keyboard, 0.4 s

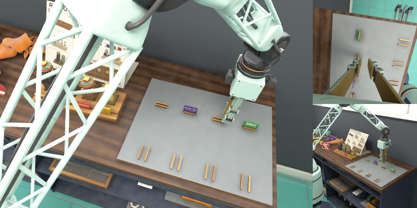R 299 721 525, -2 100 0, -29 -1 -96, 26. Base. Camera 1656, 3 78 62, 100 -4 0

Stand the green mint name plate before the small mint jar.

> d87 f3 w5
